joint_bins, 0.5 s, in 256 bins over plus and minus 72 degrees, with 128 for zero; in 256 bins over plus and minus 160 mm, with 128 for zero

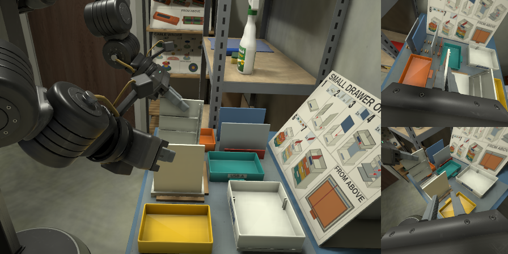R joints 73 46 -66 84 -54 15 -119, 657 -212 1062, 33 74 -59, 91 -41 0, 30. L joints 105 -2 -120 93 -71 -32 16, 653 54 1040, 73 12 -67, 16 -99 0, 4. Torso joints 791. Base. Camera 765 -617 1332, -12 88 -46, 99 16 4

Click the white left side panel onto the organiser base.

128 128 128 128 128 128 128 70 128 127 127 127 129 128 128 0 128 128 128 128
